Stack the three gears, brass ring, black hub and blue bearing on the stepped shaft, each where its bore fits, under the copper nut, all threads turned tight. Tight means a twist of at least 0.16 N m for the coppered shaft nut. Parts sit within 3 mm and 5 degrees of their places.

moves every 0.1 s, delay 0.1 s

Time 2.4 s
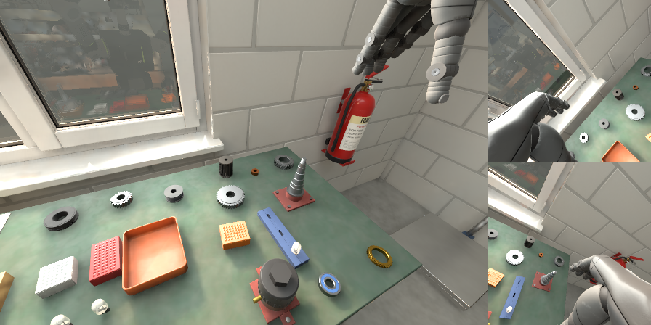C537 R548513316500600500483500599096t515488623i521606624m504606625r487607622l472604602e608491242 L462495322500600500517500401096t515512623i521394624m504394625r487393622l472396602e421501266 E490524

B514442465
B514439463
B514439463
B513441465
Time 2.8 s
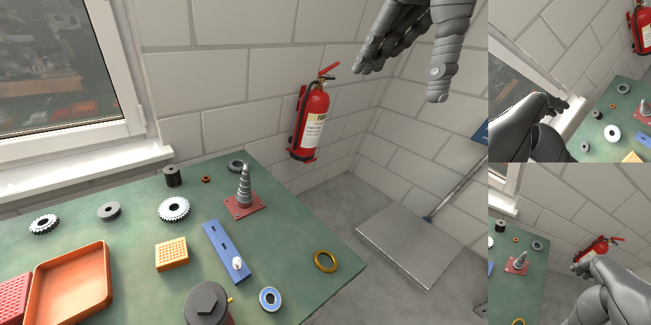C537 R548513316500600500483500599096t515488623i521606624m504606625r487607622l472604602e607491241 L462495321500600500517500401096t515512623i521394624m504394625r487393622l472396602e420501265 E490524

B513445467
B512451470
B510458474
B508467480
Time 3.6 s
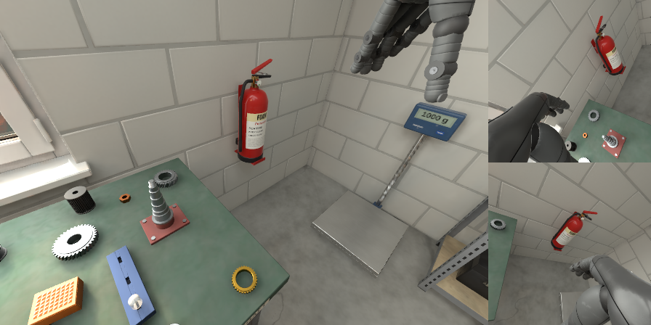C537 R547513316499600500483500599096t515488623i521606624m504606625r487607622l472604602e606491241 L461495321500600500517500401096t515512623i521394624m504394625r487393622l472396602e418502265 E490524

hold
hold
hold
hold
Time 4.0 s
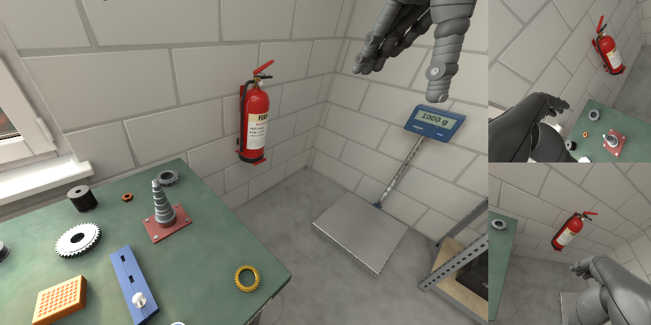C537 R548513316500600500483500599096t515488623i521606624m504606625r487607622l472604602e607491242 L462495321500600500517500401096t515512623i521394624m504394625r487393622l472396602e420501265 E490524

hold
hold
E502501
R499499499 E518507
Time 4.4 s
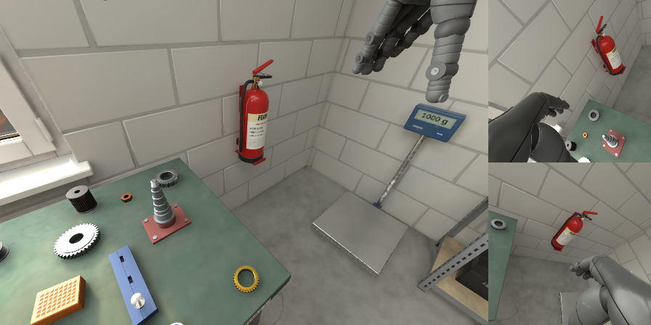C537 R548513316500600500483500599096t515488623i521606624m504606625r487607622l472604602e607491242 L462495321500600500517500401096t515512623i521394624m504394625r487393622l472396602e420501266 E490524

E545518
E569528
E574530
E557523
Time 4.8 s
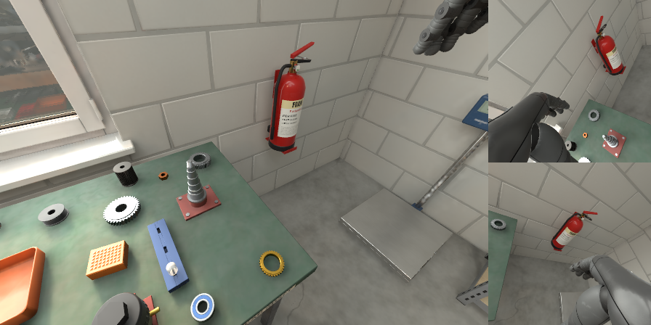C542 R567512304500600500506500600096t515488623i521606624m504606625r487607622l472604602e608489218 L484493329500600500494500400096t515512623i521394624m504394625r487393622l472396602e431500284 E504529

L499499499
hold
hold
hold
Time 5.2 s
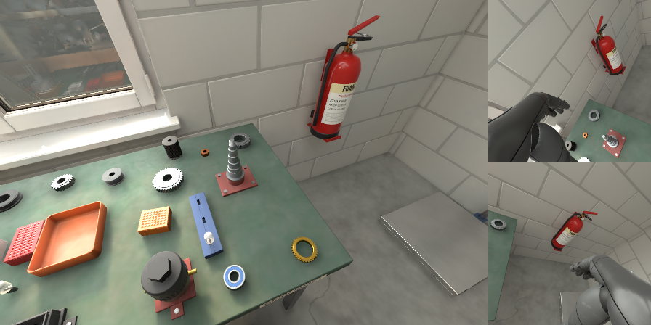C545 R575511297500600500517500599096t515488623i521606624m504606625r487607622l472604602e606488207 L495492331500600500483500401096t515512623i521394624m504394625r487393622l472396602e437499292 E510532

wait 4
Li501500500r500513502l500503502
Li502500500m501500500r501546492l502524507
Lm502500500r502561468l506556494
Li502500500r502551450l507561465
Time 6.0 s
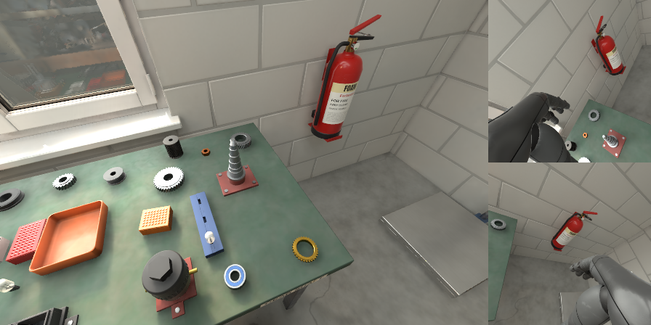C545 R575511297500600500517500599096t515488623i521606624m504606625r487607622l472604602e606488207 L495492331500600500483500401096t515512623i523395624m505394625r488438613l474423609e437499292 E510532

Lr501521456l504539454
Lr501505475l502511463
Ll500500487
Lt500499500i500503501m500501500r501500495l501499494
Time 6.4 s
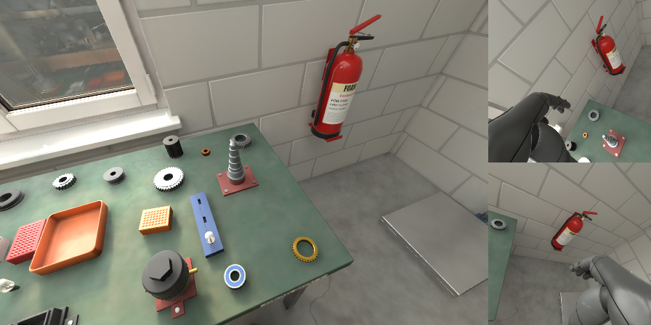C545 R575511297500600500517500599096t515488623i521606624m504606625r487607622l472604602e606488207 L495492331500600500483500401096t515512623i524395624m506394625r490460568l478462562e437499292 E510532

L498505503500500499500t500498501i500504501
L497513508t500490503i500507502m500505501r500500497e488505502
L496525516500500497500t500498501i500501500m500503500r500501500e478507502
L495534522499501496500i500498500e472510502
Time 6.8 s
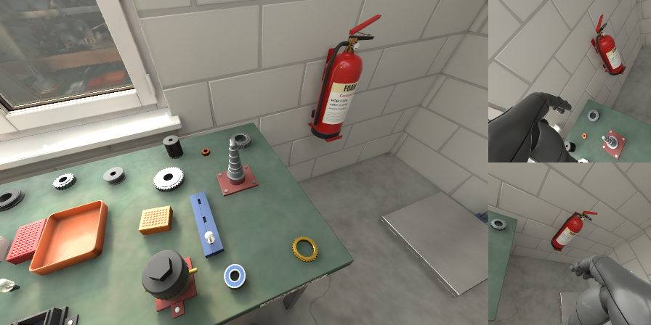C545 R575511297500600500517500599096t515488623i521606624m504606625r487607622l472604602e606488207 L495498335502600500483501401092t515506625i524400626m506397626r490460565l479461559e433501293 E510532

L494541527499501495500r500500501e473518507
L493545529499500495500e476525512
L494546530499500495500e480530514
L494546530499501495500e482532514
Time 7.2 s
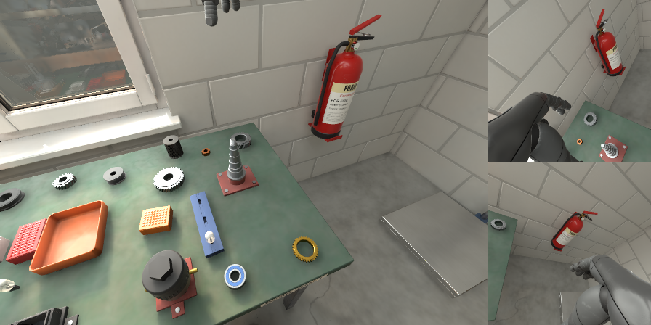C545 R575511297500600500517500599096t515488623i521606624m504606625r487607622l472604602e606489207 L493516346508600498482500402096t515509624i524397625m506397625r490460566l479461559e423510297 E510532

L494547530499501495500e484535514
L494545530500501495500e486536513
L494546530500500495500e488534511
L495546530499500495500e490531508
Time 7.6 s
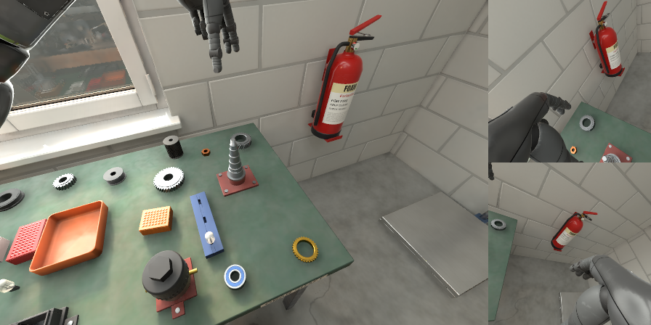C545 R575511297500600500517500599096t515488623i521606624m504606625r487607622l472604602e606489207 L491535359515599497481500402096t515509624i524397625m506397625r490460566l479461559e418524302 E510532

L495546530499500495500
L494546530499500495500
L494546529499501495500
L495546530500501495500
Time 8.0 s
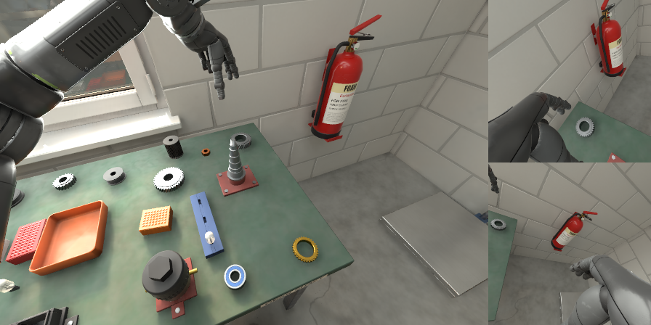C545 R575511297500600500517500599096t515488623i521606624m504606625r487607622l472604602e606488207 L489557373523597495480499402096t515509624i524397625m506397625r490460566l479461559e415536305 E510532

L495545530500500495500
L495545529500500495500e503525505
L495546530499500495500e505524504
L495546530499501495500e509525505
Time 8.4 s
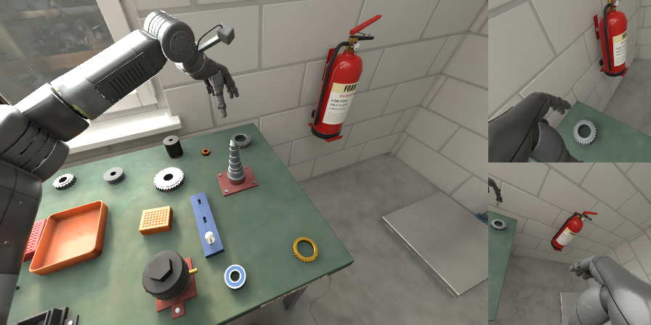C545 R575511297500600500517500599096t515488623i521606624m504606625r487607622l472604602e606489207 L488574384528596494480500402096t515509624i524397625m506397625r490460566l479461559e416546307 E510532

L496546529499501495500e514526506
L496546528500500495500e516526505
L499545522500500496500e518524505
L503544516500500497500
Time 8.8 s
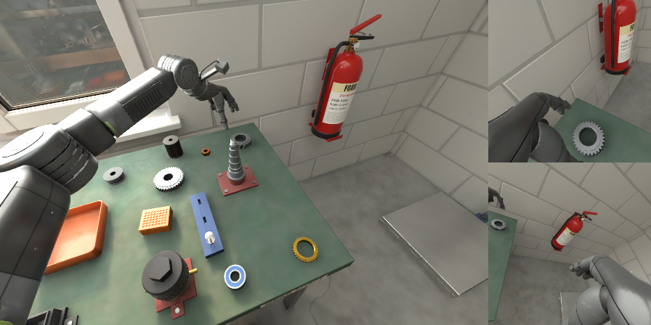C545 R575511297500600500517500599096t515488623i521606624m504606625r487607622l472604602e606488207 L487593395535593492479499402096t515509624i524397625m506397625r490460566l479461559e423557309 E510532

L506537509
L507527503
L505514500501500499500
L502505499
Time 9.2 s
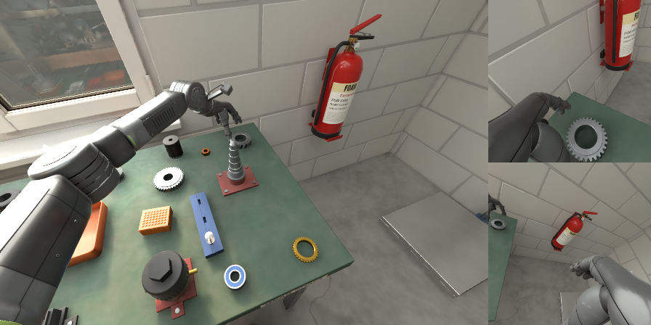C545 R575511297500600500517500599096t515488623i521606624m504606625r487607622l472604602e606488207 L490606398537593492478500402096t515509624i524397625m506397625r490460566l479461559e427563310 E510532

hold
hold
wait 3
L500498498
hold
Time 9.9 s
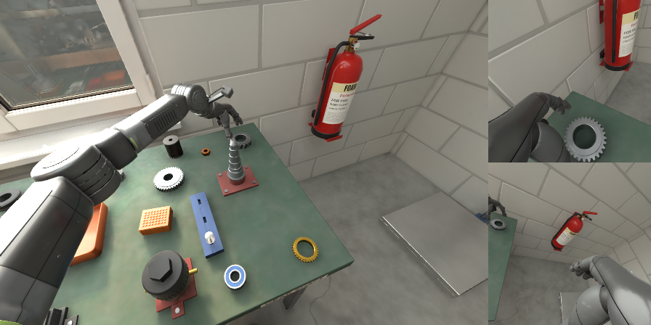C545 R575511297500600500517500599096t515488623i521606624m504606625r487607622l472604602e606488207 L490606398537593492478500402096t515509624i524397625m506397625r490460566l479461559e427563310 E510532

hold
L499498499
hold
Lt500498500i500501500m500501500
L502503499t500496501m500502500
L505509500500499500500t500499500m500501500
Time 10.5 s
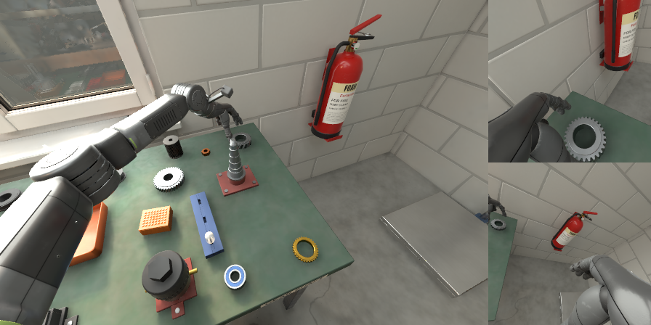C545 R575511297500600500517500599096t515488623i521606624m504606625r487607622l472604602e606488207 L490606398537593492478500402094t515507624i524398625m506398625r490460566l479461559e427564310 E510532

L507515499i500501500m500501500
L507517498t500501500i500502500
L507515498
L506512498500500500500
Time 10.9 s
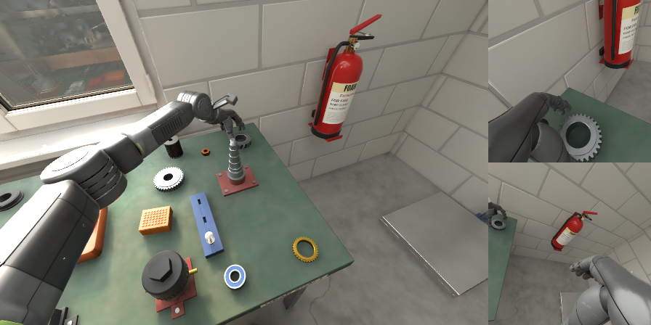C545 R575511297500600500517500599096t515488623i521606624m504606625r487607622l472604602e606488207 L493613398537593492479500402093t515508624i524400625m506399625r490460566l479461559e429567310 E510532

L503508498t500499500
hold
hold
hold
Lt500497500i500504500m500504500
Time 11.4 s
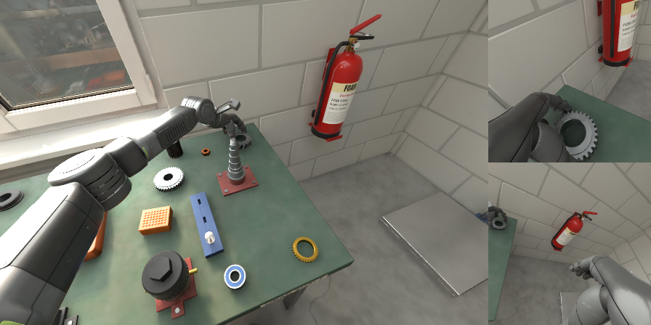C545 R575511297500600500517500599096t515488623i521606624m504606625r487607622l472604602e606488207 L494615398537593492479500402092t515506624i524400625m506399625r490460566l479461559e430568310 E510532

Lt500495500i500505500m500505500
Li500505500m500505500
L499498499500501500500t500496500i500505500m500505500
Lt500496500i500505500m501505500
Lt500496500i500505500m501505500
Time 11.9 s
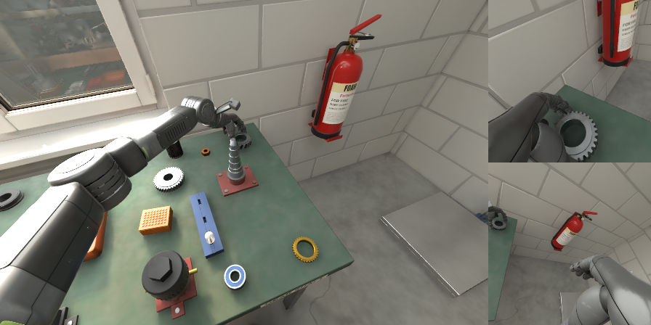C545 R575511297500600500517500599096t515488623i521606624m504606625r487607622l472604602e606488207 L493615398536593492478500402079t515501625i524407625m506406625r490460566l479461559e430568310 E510532

L500499499t500496500i500500501m500505500
Lt499500500i500501500m500501500
Lt500486501i499508501m500506500r500500498l500500499
Lt501470499i499516500m500514499r500500497l500500497
Lt503458494i499521499m500520497
